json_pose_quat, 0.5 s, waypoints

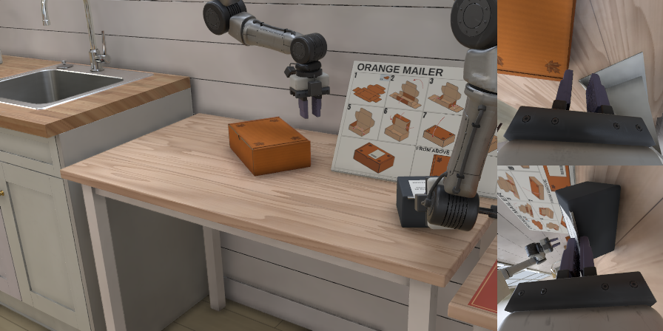R 54 -380 860, 58 74 -34, -22 -27 -94, 5. L 126 126 918, 0 0 -100, 96 -27 0, 24. Base. Camera -832 -1148 1395, 47 80 -36, 85 -53 -6
{"right": {"position": [0.054, -0.380, 0.860], "rotation": [0.542, -0.774, 0.270, -0.187], "gripper": 0.005}, "left": {"position": [0.126, 0.126, 0.918], "rotation": [0.000, -0.796, -0.605, 0.000], "gripper": 0.024}, "base": [0.000, 0.000, 0.000]}

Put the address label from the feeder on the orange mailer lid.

{"right": {"rotation": [0.541, -0.773, 0.272, -0.188], "gripper": 0.000}}
